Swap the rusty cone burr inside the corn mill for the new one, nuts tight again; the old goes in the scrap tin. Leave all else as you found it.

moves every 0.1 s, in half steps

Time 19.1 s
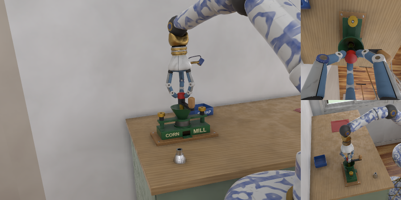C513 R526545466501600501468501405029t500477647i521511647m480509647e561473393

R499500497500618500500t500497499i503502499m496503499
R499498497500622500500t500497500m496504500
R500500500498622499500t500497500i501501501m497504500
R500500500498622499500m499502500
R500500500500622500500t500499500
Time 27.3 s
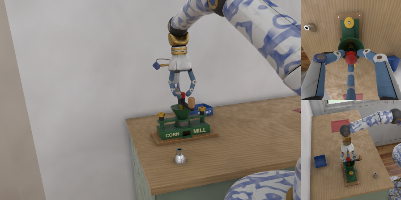C513 R526544466500600501547499588037t500474647i523513647m477514647e546473387

R501500498500622500500
R500500500500622500500
R500500500498622499500
R500500500498622499500
R502500501501622498500
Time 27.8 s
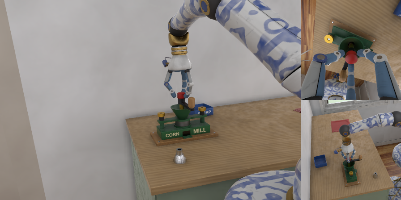C513 R526544466500600500600500497037t500474647i523513647m477514647e541474386

R500500500501622498500
R500500500500612500500
R500498500500572500500
R500498500500528500500
hold
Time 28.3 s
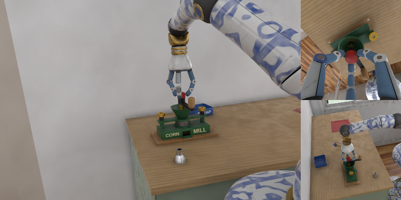C513 R526544466500600501570500428037t500474647i523513647m477514647e537476385

hold
R501500498500498500500t500503500i497499500m503498500
R501500498t500505500i495498500m505497500
R500500500500496500500t500505500
Rt500505500i498499500m505497500
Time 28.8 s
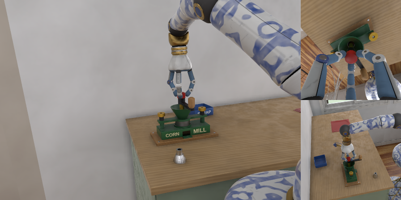C513 R526544466500600501571500430029t500478647i521512647m481511647e537476385

R500500500500496500500t500500499i500500499m505497500
R500500500500488500500t500503498i496497498m503498498
R502500501500448500500t500508497i489493496m508495495e502498501
R500500500500406500500t500511496i486491494m511494493
R500498500500384500500m513493493
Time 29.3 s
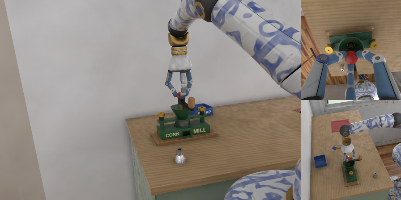C513 R526545466501600500595499469026t500479646i519512646m482510646e538475386

R501498498500378500500t500511495i487490493m515493492
R501498498499378502500t500512495i485489492m516492492
R500498500499378502500t500513495m517492491
R500498500499378502500i484489492
R500498500502378501500t500512495
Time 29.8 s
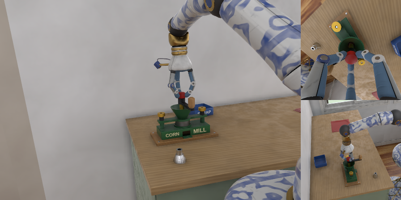C513 R526545466501600500570499572025t500480646i518512646m483510646e544473387

R498498499502378501500
R498498499500378500500
R498498499500378500500
R498496499500378500500
R498496499500378500500
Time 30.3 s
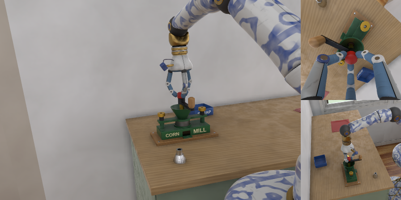C513 R526545466501600501467499594025t500480646i518512646m482510646e550471388

R498498499500378500500
R498496499500376500500
R498496499500378500500
R498496499499378502500i486489492m518493491e514500504
R499496497499378502500
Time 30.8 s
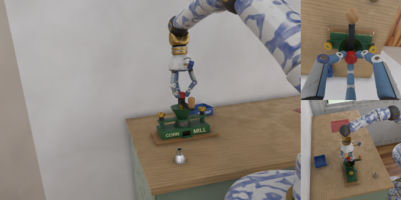C513 R526545466500600500401500512025t500480646i518511646m482509646e554471390

R497496496500378500500
R499496497502378501500
R499496497502378501500
R499496497500378500500
R499496497500378500500
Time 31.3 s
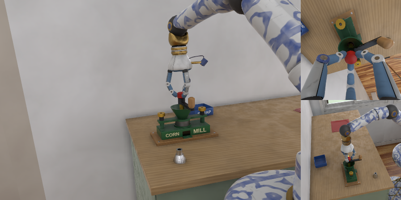C513 R526545466501600501446501416025t500479646i518511646m483510646e559472392

R499496497499386502500
R499496497499426502500
hold
R499496497500496500500
hold
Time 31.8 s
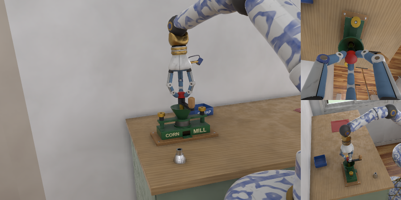C513 R526545466501600501487501401025t500479646i519511646m483510646e562472393

Rt500510496i489492495m513495494
Rt500503498i496497498m505498498
R502496496500504500500t500499500i500501500m499500500
R501496498500506500500t500499500i501501500m499501500
R501498498500512500500t500499500i501501500m498501500
R501500498500552500500t500499500i502501500m498501500
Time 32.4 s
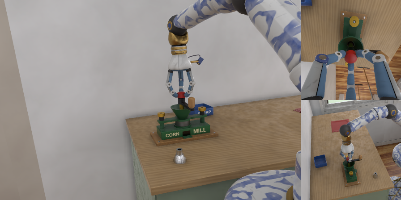C513 R526544466501600501478501402031t500476647i521512647m481511647e561472393

R501500498500596500500t500497499i503502499m497502499
R500498500500618500500i502501499
R500500500500622500500
R500500500500622500500m498501500
R500500500500622500500i500500501
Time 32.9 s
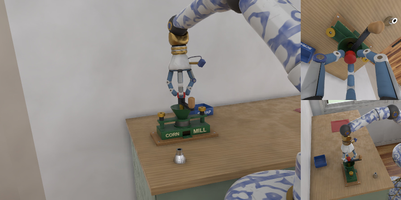C513 R526544466501600501404501472036t500474646i523513646m478513646e557471391

R500500500500622500500
R500500500500622500500t500500501
R500500500498622499500
R500500500498622499500
R500500500500622500500m500500501
